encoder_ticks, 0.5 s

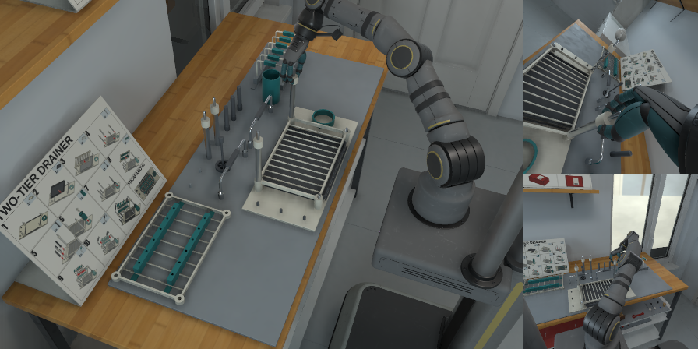R joints 52 58 40 43 4 90 -94, 522 -223 200, 0 0 -100, 40 92 0, 16, tips 12 24 104, 21 53 106, 6 53 105. Torso joints 576. Base. Camera 156 947 1141, 25 -63 -74, -93 -37 0
2644,2706,2508,2536,2089,3068,981,16,12,24,104,21,53,106,6,53,105,576,0,0,2048

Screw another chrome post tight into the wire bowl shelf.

2711,2345,2398,3080,2204,2470,1529,2,15,42,98,18,43,103,5,45,102,576,0,0,2048
